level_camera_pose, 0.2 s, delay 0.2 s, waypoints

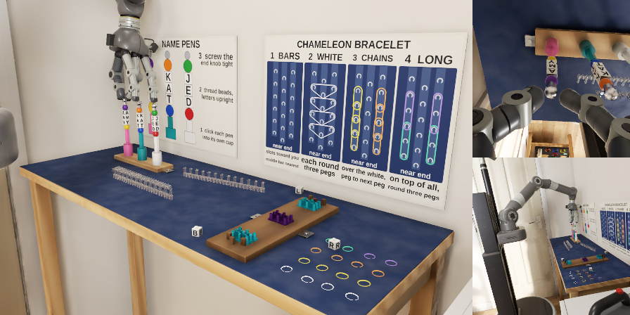R -316 139 1223, -11 99 -11, 74 0 -68, 15, tips 0 -20 176, 30 94 176, 0 19 178, -30 95 176. Base. Camera 336, 0 26 97, 100 0 0
R421535556489599489574500432015t500500500i500500500m500500500r500500500 B500500500

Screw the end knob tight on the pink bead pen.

R418531553497599488598501479022t500496500i500522487m500502500r500525485 B500500499
